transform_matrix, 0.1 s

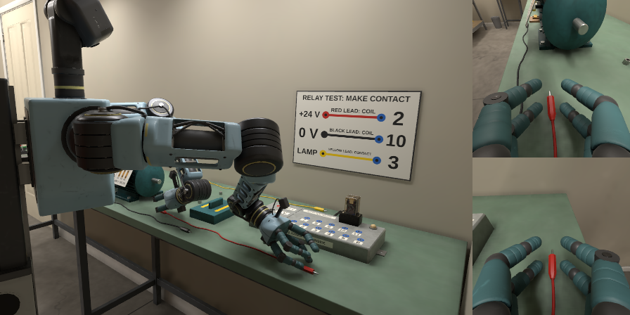R 494 -343 39, 24 -88 -42, -97 -26 -1, 24, tips 19 -20 131, 19 20 131, -19 20 131, -19 -20 131. L 349 203 38, -15 89 -43, 99 17 0, 24, tips 19 20 131, 19 -20 131, -19 -20 131, -19 20 131. Base. Camera -51 -819 413, 56 81 -19, 82 -57 2
right matrix: 0.103 -0.966 0.235 0.494 -0.408 -0.257 -0.876 -0.343 0.907 -0.005 -0.421 0.039; gripper: 0.024; thumb: 0.019 -0.020 0.131; index: 0.019 0.020 0.131; middle: -0.019 0.020 0.131; ring: -0.019 -0.020 0.131
left matrix: -0.070 0.986 -0.150 0.349 0.423 0.166 0.891 0.203 0.903 -0.001 -0.429 0.038; gripper: 0.024; thumb: 0.019 0.020 0.131; index: 0.019 -0.020 0.131; middle: -0.019 -0.020 0.131; ring: -0.019 0.020 0.131
base: 0.000 0.000 0.000

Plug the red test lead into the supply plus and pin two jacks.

right matrix: 0.102 -0.966 0.236 0.494 -0.394 -0.257 -0.883 -0.345 0.914 -0.003 -0.407 0.035
left matrix: -0.073 0.986 -0.149 0.349 0.405 0.166 0.899 0.205 0.911 0.005 -0.412 0.033; gripper: 0.023
